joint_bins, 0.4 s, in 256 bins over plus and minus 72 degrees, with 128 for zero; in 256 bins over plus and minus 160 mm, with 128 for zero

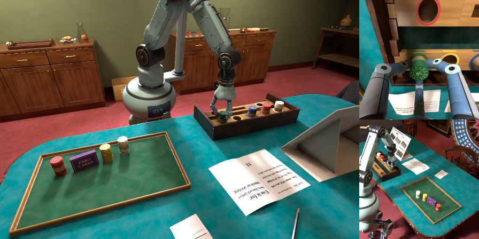R joints -21 23 112 -5 37 -25, 399 165 90, -1 1 -100, 65 76 0, 33, tips 0 -24 146, 20 13 146, -21 13 146. Torso joints 218. Base. Camera 1025 -402 558, -76 41 -51, 48 88 -2

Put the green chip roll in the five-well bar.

128 128 128 128 128 128 94 128 113 130 144 137 132 112 137 132 128 128 128 128
